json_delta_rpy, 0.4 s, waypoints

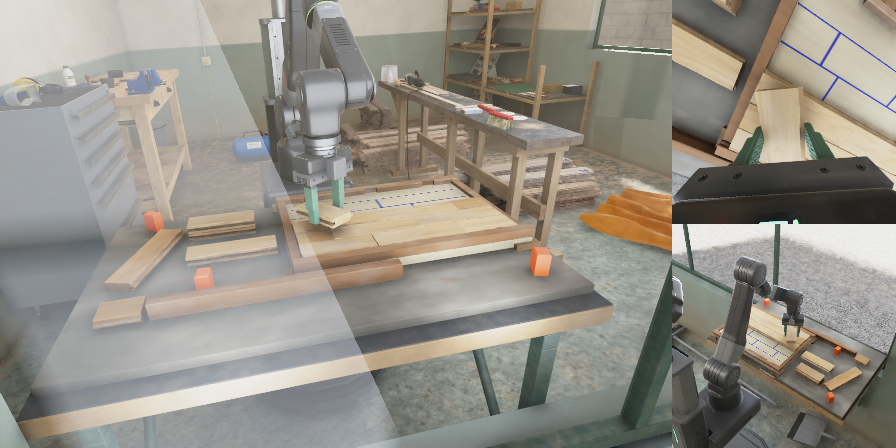R 545 -24 885, 0 0 -100, -55 84 0, 55. Base. Camera 1297 -157 1226, -88 18 -43, 22 97 -5

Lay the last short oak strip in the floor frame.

{"arm": {"position": {"x": -60.7, "y": 3.5, "z": 0.0}, "rotation": {"roll": 0.0, "pitch": 0.0, "yaw": 37.9}, "grip": 0.41}, "base": {"forward": 0.2, "left": 0.0, "turn_left": 0.0}}
